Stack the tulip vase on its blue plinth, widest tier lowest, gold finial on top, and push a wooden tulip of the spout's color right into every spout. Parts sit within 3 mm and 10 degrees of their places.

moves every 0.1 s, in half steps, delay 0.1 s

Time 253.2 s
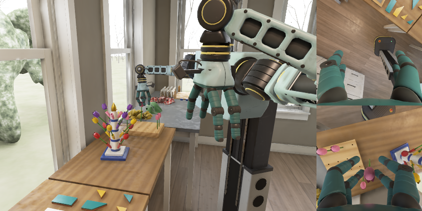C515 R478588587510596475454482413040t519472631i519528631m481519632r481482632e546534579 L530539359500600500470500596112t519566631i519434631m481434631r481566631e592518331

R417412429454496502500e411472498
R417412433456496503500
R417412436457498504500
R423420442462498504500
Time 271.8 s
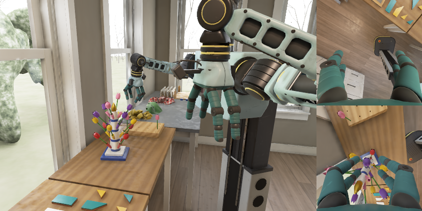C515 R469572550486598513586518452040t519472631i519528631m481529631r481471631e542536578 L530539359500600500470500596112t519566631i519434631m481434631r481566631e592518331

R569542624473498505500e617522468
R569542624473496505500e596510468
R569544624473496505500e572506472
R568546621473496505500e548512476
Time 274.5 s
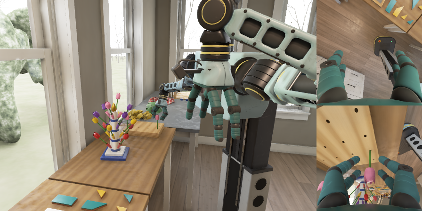C515 R504622615479590461588500453040t519472631i519528631m481529631r481471631e551551572 L530539359500600500470500596112t519566631i519434631m481434631r481566631e592518331

hold
hold
Rm500493500r500508500
Rm500488500r500512500
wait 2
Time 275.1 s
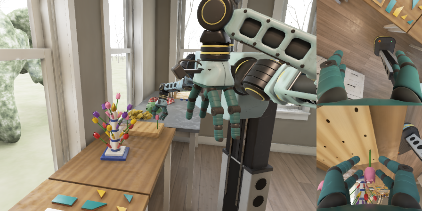C515 R504622615479590461588500453040t519472631i519528631m481521631r481479631e551551572 L530539359500600500470500596112t519566631i519434631m481434631r481566631e592518331

Rm500495500r500504500
Rm500493499r500507499
Rm500491499r500510498
Rm500489497r500512496
Rm500487496r500514495
Rm500485494
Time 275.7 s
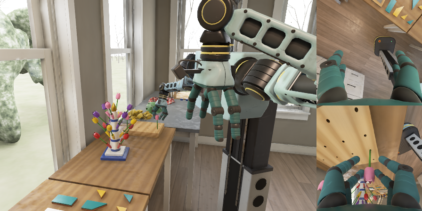C515 R504622615479590461588500453040t519472631i519528631m481519632r481481632e551551572 L530539359500600500470500596112t519566631i519434631m481434631r481566631e592518331

hold
hold
R501486498
R501468498
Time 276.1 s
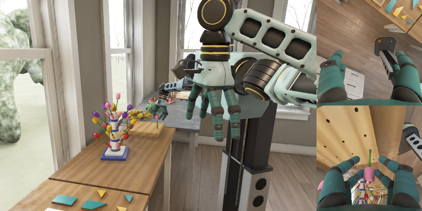C515 R504622615479590461588500453040t519472631i519528631m481518632r481481632e551551572 L530539359500600500470500596112t519566631i519434631m481434631r481566631e592518331

R501442498
R499424497
R493418489500498500500
R481418478501496503500e526484500
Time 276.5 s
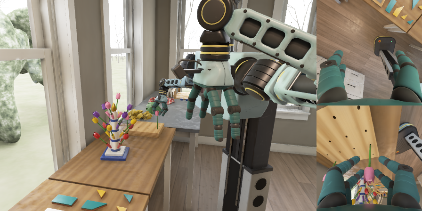C515 R504612615479590462588500453040t519472631i519528631m481518632r481481632e555548573 L530539359500600500470500596112t519566631i519434631m481434631r481566631e592518331

R467410463502488508500e528490497
R457400449504480512500e530480498
R451392436508470517500e532470501
R449388427509464523500e528472501
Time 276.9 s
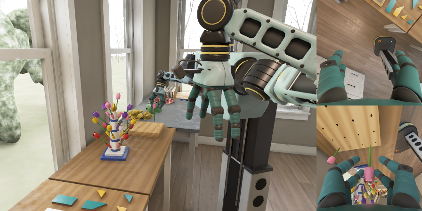C515 R498597609478590463591506460040t519472631i519528631m481518632r481481632e560545573 L530539359500600500470500596112t519566631i519434631m481434631r481566631e592518331

R451390424510460525500e525470502
R453390421510460525500e519468503
R454394416511460524500e512474503
R455398410513458525500e503486502
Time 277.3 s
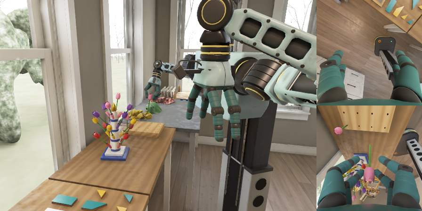C515 R489578596474590464596521482040t519472631i519528631m481518632r481481632e565540573 L530539359500600500470500596112t519566631i519434631m481434631r481566631e592518331

R458402405513458525500e499496502
R463404401513458525500e493500503
R467410394513460525500e488502504
R471416389513460525500e485504505
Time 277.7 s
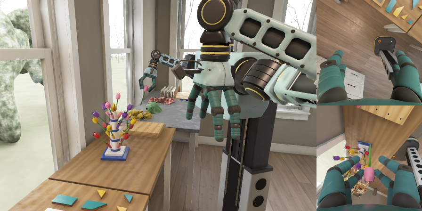C515 R482561580470589465594534508040t519472631i519528631m481518632r481481632e566538573 L530539359500600500470500596112t519566631i519434631m481434631r481566631e592518331

R473428381515460526500e482502505
R477438375515458526500e480504506
R482458368516458524500e482506505
R488478365516460524500e482506503
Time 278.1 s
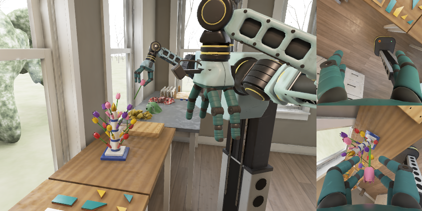C515 R477549560465588467583545533040t519472631i519528631m481518632r481481632e563538574 L530539359500600500470500596112t519566631i519434631m481434631r481566631e592518331

R488508369515464521500e487508501
R488534381513468520500e491508499
R481554410509476515500
R476562440505482510500
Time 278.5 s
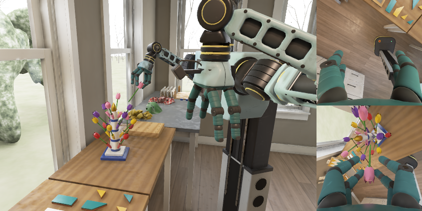C515 R475551538462587468568550553040t519472631i519528631m481518632r481481632e561539575 L530540359500600500470500596112t519566631i519434631m481434631r481566631e592518331

R474556470
R477542488
R484524499
R492512502
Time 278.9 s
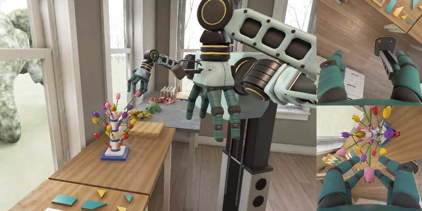C515 R470560532461586467564551558040t519472631i519528631m481518632r481481632e559538576 L530539359500600500470500596112t519566631i519434631m481434631r481566631e592518331

hold
hold
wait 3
R499502497499500502500
R498504496499498502500
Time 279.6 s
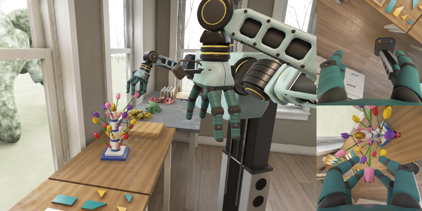C515 R470561532461586467563551558040t519472631i519528631m481518632r481481632e559538576 L530539359500600500470500596112t519566631i519434631m481434631r481566631e592518331

R492510497
R488514500
R483522501499500502500e492502502
R479528503e487502501
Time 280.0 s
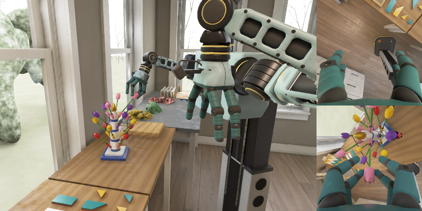C515 R468563532461585466563552558040t519472631i519528631m481518632r481481632e558537576 L530539359500600500470500596112t519566631i519434631m481434631r481566631e592518331

R477528502e486502503
R482524503
R487518501
R493512500
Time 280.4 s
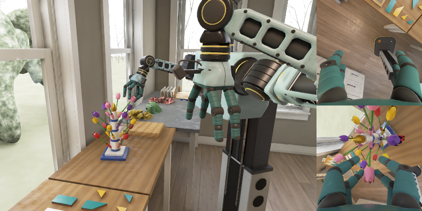C515 R464567532460585466562553558040t519472631i519528631m481518632r481481632e556537576 L530539359500600500470500596112t519566631i519434631m481434631r481566631e592518331

R496506500
hold
hold
hold
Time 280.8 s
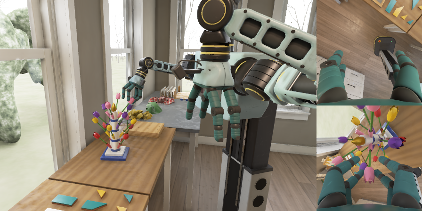C515 R463569532460585466562553558040t519472631i519528631m481518632r481481632e555537577 L530539359500600500470500596112t519566631i519434631m481434631r481566631e592518331

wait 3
R502500501
hold
hold
Rm500513500r500487500
R502500501m500512500r500488500
Rm500512499r500488499
hold
Rm500501500r500499500
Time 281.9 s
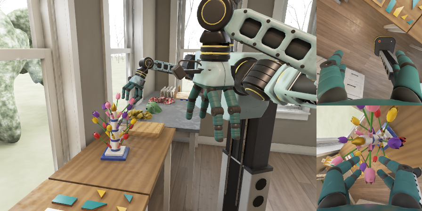C515 R463569533460585466562553558040t519472631i519528631m481528632r481471632e556537577 L530539359500600500470500596112t519566631i519434631m481434631r481566631e592518331

Rm500499500r500502500
Rm500498500
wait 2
R512488500
R523474498
R539454498
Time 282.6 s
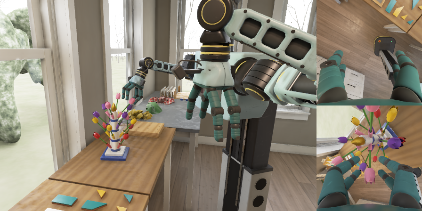C515 R463569533460585466562553558040t519472631i519528631m481529631r481471631e556537577 L529539359500600500470500596112t519566631i519434631m481434631r481566631e592518331

R549444500e529516488
R547452520499504497500
R534470543496510495500
R516494565492522490500
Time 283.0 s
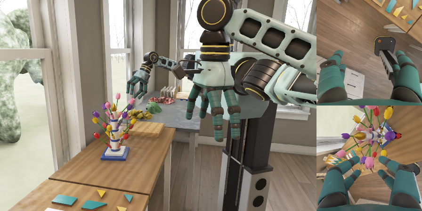C515 R470561533460585466563553558040t519472631i519528631m481529631r481471631e561539575 L530539359500600500470500596112t519566631i519434631m481434631r481566631e592518331

R502512579487532487500
R491524582486538484500e509500496
R489530578485542483500e504502498
R487532572486544484500
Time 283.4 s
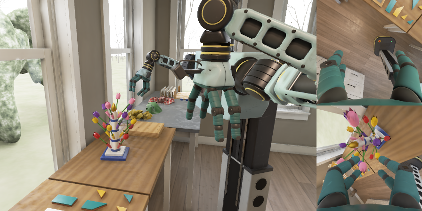C515 R472561545460585467574551543040t519472631i519528631m481529631r481471631e565539573 L530539359500600500470500596112t519566631i519434631m481434631r481566631e592518331

R486534571486544484500
R485534569486544484500
R483536568485544486500e490496505
R483536568485546486500e488500504
